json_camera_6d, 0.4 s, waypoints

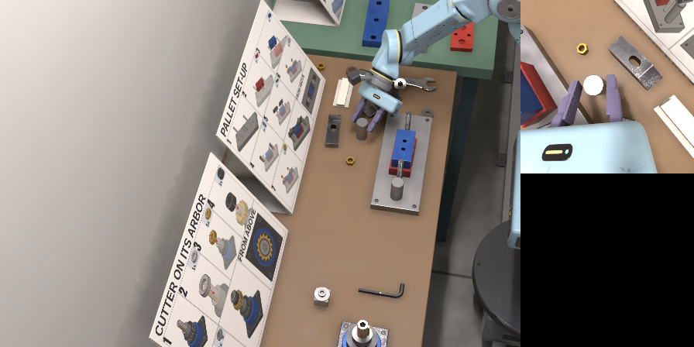R 234 -133 2012, -47 86 20, -74 -51 44, 38. Base. Camera 1617, -7 -58 -81
{"arm": {"position": [0.234, -0.133, 2.012], "rotation": [-0.482, -0.058, -0.874, -0.737, -0.512, 0.441], "gripper": 0.038}, "base": [0.000, 0.000, 0.000]}

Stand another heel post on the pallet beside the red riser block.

{"arm": {"position": [0.234, -0.120, 2.020], "rotation": [-0.481, -0.058, -0.875, -0.738, -0.512, 0.440], "gripper": 0.001}, "base": [0.000, 0.000, 0.000]}
